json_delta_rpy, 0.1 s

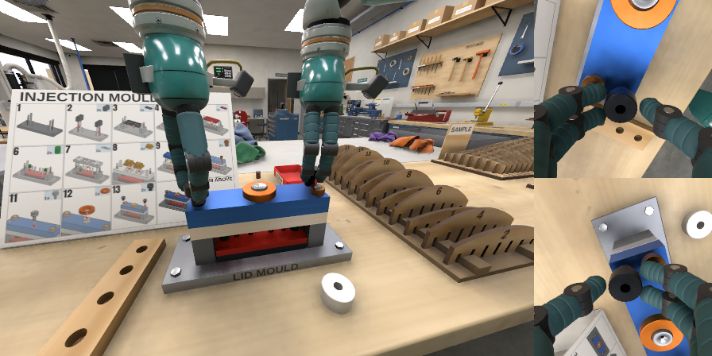R 481 -26 992, 1 2 -100, -100 -4 -1, 28, tips 0 -23 145, 12 22 147, -12 22 146. L 394 126 993, 0 1 -100, -80 -61 -1, 28, tips 0 23 145, 12 -22 146, -12 -22 147. Base. Head 7 22. Camera 200 11 1081, 92 11 -37, 12 -99 0

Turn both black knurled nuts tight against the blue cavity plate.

{"right": {"position": {"x": -0.2, "y": 0.5, "z": 0.3}, "rotation": {"roll": -0.2, "pitch": 0.1, "yaw": 11.6}, "grip": 0.23, "middle": {"middle_x": 0.0, "middle_y": 1.3, "middle_z": 0.1}}, "left": {"position": {"x": 0.3, "y": -0.2, "z": -0.2}, "rotation": {"roll": -0.2, "pitch": -0.2, "yaw": 11.6}}}
